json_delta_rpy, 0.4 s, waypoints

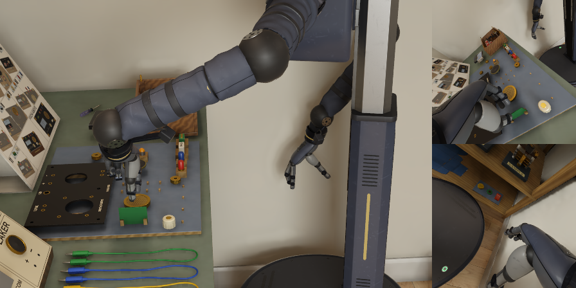R 70 -265 533, -33 -3 -94, 94 7 -33, 96, tips 15 -12 123, 21 106 124, 4 106 125, -13 107 122, -28 104 102. L 377 517 910, 0 0 -100, -25 97 0, 16, tips 15 -31 124, 24 -62 126, 6 -62 125, -10 -40 66, -21 -39 60. Base. Camera -96 1771 1658, 20 -88 -44, -98 -21 -4

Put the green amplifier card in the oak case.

{"right": {"position": {"x": 0.3, "y": 0.1, "z": 0.0}, "thumb": {"thumb_x": -0.1, "thumb_y": 0.1, "thumb_z": 0.0}, "index": {"index_x": 0.0, "index_y": -0.1, "index_z": 0.0}, "ring": {"ring_x": 0.0, "ring_y": -0.1, "ring_z": 0.0}}, "left": {"position": {"x": 2.0, "y": 1.3, "z": -38.8}, "rotation": {"roll": 0.3, "pitch": 0.3, "yaw": -0.4}, "thumb": {"thumb_x": -0.2, "thumb_y": 0.3, "thumb_z": 0.1}, "index": {"index_x": 0.3, "index_y": -0.2, "index_z": -0.8}, "middle": {"middle_x": 0.0, "middle_y": 0.3, "middle_z": 0.1}, "ring": {"ring_x": 0.0, "ring_y": 0.0, "ring_z": 0.1}, "little": {"little_x": 0.7, "little_y": -0.1, "little_z": -0.4}}}
